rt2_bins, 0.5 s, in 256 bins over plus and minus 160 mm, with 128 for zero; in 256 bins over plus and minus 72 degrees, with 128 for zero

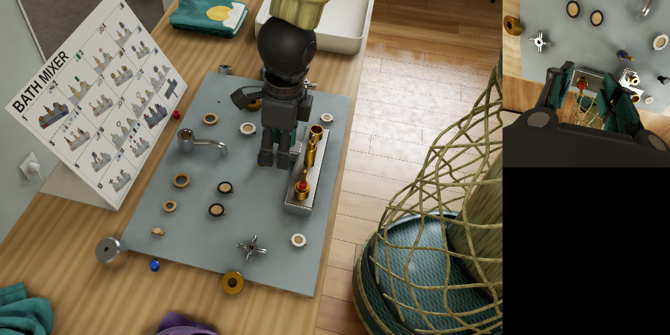R 636 -49 178, 0 0 -100, -52 -85 0, 49. Camera 845 462 797, -18 -60 -78, -96 29 0

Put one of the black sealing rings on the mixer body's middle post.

0 184 98 67 128 127 128 143
